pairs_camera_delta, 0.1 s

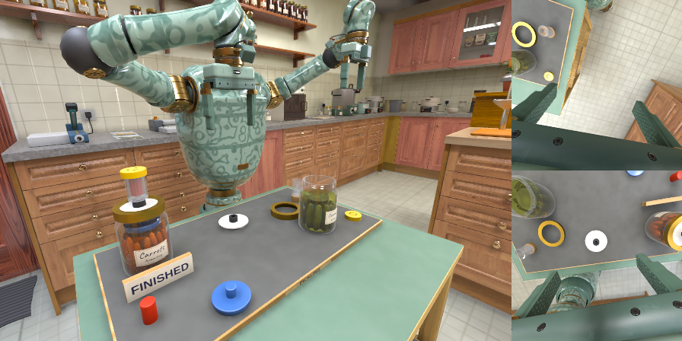R -55 -113 544, 2 96 28, -72 21 -66, 110. L 324 -286 780, 2 96 28, 72 -21 66, 110. Base. Camera 331, -2 -96 -28

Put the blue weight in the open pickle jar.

R: position x=+0 y=+1 z=+0 | L: position x=+0 y=+0 z=-1 rotation rx=+0.0 ry=+0.0 rz=-0.1 | base forward=+11 left=+4 turn_left=-0.2
